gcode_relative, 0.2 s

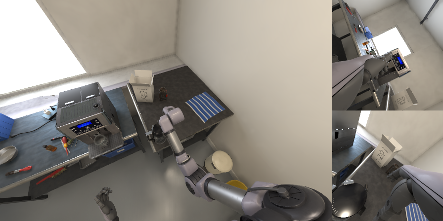R 557 -246 286, 2 -1 -100, 97 -25 2, 96, tips 15 -12 123, 26 105 125, 5 106 125, -11 40 66, -27 38 59. L 364 241 179, 66 -71 23, -73 -68 3, 0, tips 65 -96 80, 24 -80 105, 5 -84 111, -14 -78 106, -33 -68 91. Base. Head -31 56. Camera 221 -37 963, 48 -29 -83, -52 -86 0

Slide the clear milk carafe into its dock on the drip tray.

T1 G91 G1 X0.1 Y0.3 Z-0.4
M100 (base) 35.4 -11.1 -5.9
